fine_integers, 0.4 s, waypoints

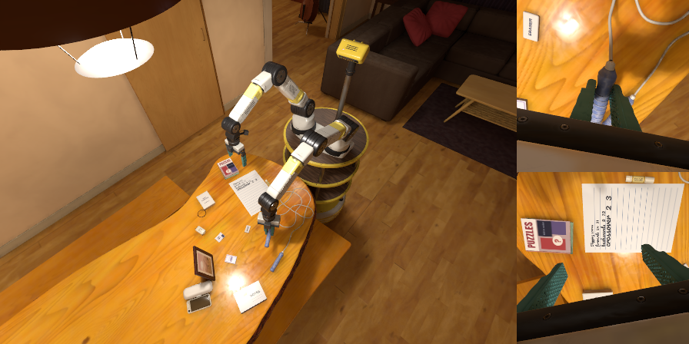R 633 -199 1020, 0 0 -100, 0 100 0, 110. L 792 201 864, 11 10 -99, -53 85 3, 22. Camera 1167 581 2104, -40 -46 -79, -70 71 -6
63303,-19950,101957,13,-31383,6,11000,79199,20110,86362,-8196,28977,992,2229

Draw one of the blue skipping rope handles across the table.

63309,-19953,101958,14,-31406,8,11000,72001,19085,95296,-6128,29948,1443,0
